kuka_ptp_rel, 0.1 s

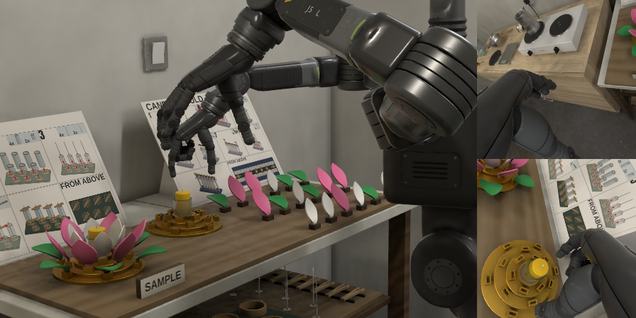R joints 94 34 -95 80 91 -50 4, 590 -100 140, -1 1 -100, 74 68 0, 50, tips 15 2 125, 15 90 126, 6 44 74, -10 40 66, -22 39 60. L joints 66 119 -28 137 97 -86 56, 244 425 316, 0 0 -100, -87 -50 0, 96, tips 15 12 123, 21 -106 124, 4 -106 125, -13 -107 122, -28 -104 102. Torso joints 315. Base. Camera -321 1409 504, 46 -87 -19, -89 -46 -3

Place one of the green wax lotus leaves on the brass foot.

R: PTP_REL {A1 -0.84, A2 3.24, A3 1.18, A4 1.28, A5 3.71, A6 -1.14, A7 -7.20}
R: GRIP(38.3)
R: SET_thumb({thumb_x 0.0, thumb_y 4.5, thumb_z 0.2})
R: SET_index({index_x 0.0, index_y -4.9, index_z 0.0})
L: PTP_REL {A1 0.02, A2 0.01, A3 0.01, A4 -0.06, A5 0.03, A6 -0.01, A7 -0.06}
